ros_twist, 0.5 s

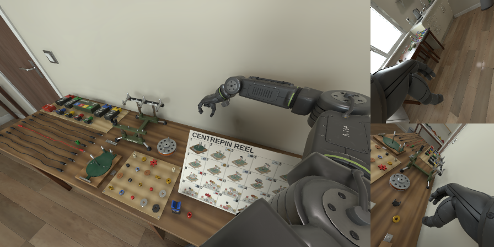R 533 -403 1047, 2 1 -100, 87 49 2, 39, tips 12 14 105, 20 65 105, 5 65 105, -9 34 55, -18 33 50. L 469 685 1048, -1 0 -100, 8 -100 0, 44, tips 12 -11 105, 20 -67 105, 6 -68 105, -8 -34 55, -18 -33 50. Base. Head -30 43. Camera 125 -42 1479, 63 -37 -68, -51 -86 0

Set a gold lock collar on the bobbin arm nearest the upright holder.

right_twist: {linear: {x: 0.000, y: 0.000, z: 0.000}, angular: {x: 0.00, y: 0.00, z: 0.00}}
right_gripper: {position: 0.039}
right_thumb: {thumb_x: 0.000, thumb_y: 0.000, thumb_z: 0.000}
right_index: {index_x: 0.000, index_y: 0.000, index_z: 0.000}
right_middle: {middle_x: 0.000, middle_y: 0.000, middle_z: 0.000}
right_ring: {ring_x: 0.000, ring_y: 0.000, ring_z: 0.000}
right_little: {little_x: 0.000, little_y: 0.000, little_z: 0.000}
left_twist: {linear: {x: 0.000, y: 0.000, z: 0.000}, angular: {x: 0.00, y: 0.00, z: 0.00}}
left_gripper: {position: 0.044}
left_thumb: {thumb_x: 0.000, thumb_y: 0.000, thumb_z: 0.000}
left_index: {index_x: 0.000, index_y: 0.000, index_z: 0.000}
left_middle: {middle_x: 0.000, middle_y: 0.000, middle_z: 0.000}
left_ring: {ring_x: 0.000, ring_y: 0.000, ring_z: 0.000}
left_little: {little_x: 0.000, little_y: 0.000, little_z: 0.000}
cmd_vel: {linear: {x: -0.022, y: 0.027}, angular: {z: -0.602}}
head: {pan: 0.00, tilt: 0.00}
